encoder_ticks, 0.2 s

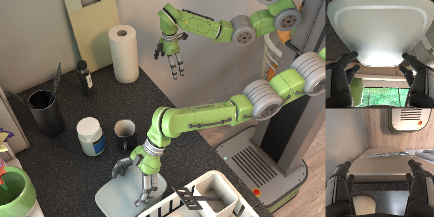R joints 28 -37 91 60 118 150 0, 385 -365 27, 0 0 -100, 0 100 0, 126, tips 18 -74 147, 18 74 147, -18 74 147, -18 -74 147. L joints -12 64 -4 43 145 82 86, 828 78 100, 59 6 -81, -11 99 -1, 101, tips 18 59 147, 18 -58 146, -18 -58 147, -18 58 147. Torso joints 707. Camera 1007 531 1056, -35 -53 -77, -83 55 0
2371,1630,3080,2727,3392,3756,2045,126,18,-74,147,18,74,147,-18,74,147,-18,-74,147,1907,2776,2002,2539,3703,2978,3030,101,18,59,147,18,-58,146,-18,-58,147,-18,58,147,707

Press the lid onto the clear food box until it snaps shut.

2370,1633,3083,2721,3389,3759,2044,126,18,-74,147,18,74,147,-18,74,147,-18,-74,147,1907,2776,2003,2535,3700,2986,3023,86,19,55,148,18,-58,148,-18,-58,147,-18,58,147,705
